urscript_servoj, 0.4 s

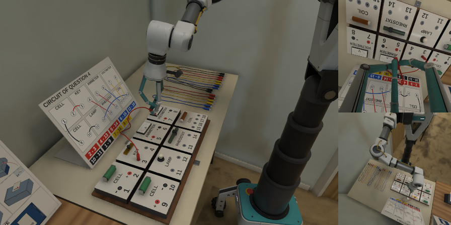R joints 83 17 -103 94 73 -74 21, 596 37 179, 14 0 -99, 48 87 7, 14, tips 0 -1 196, 16 10 197, 18 -10 178. Torso joints 518. Base. Camera 444 753 711, 9 -79 -60, -99 -12 0
servoj([1.4456, 0.2923, -1.7990, 1.6492, 1.2805, -1.2963, 0.3650])
rq_move(235)
set_thumb([0.000, -0.001, 0.196])
set_index([0.016, 0.010, 0.197])
set_middle([0.018, -0.010, 0.178])
set_torso([0.518])
set_base([0.000, 0.000, 0.0000])

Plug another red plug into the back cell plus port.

servoj([1.3573, 0.1624, -1.8794, 1.6673, 0.7776, -1.1923, 0.7115])
rq_move(254)
set_thumb([0.000, 0.005, 0.194])
set_index([0.002, 0.001, 0.192])
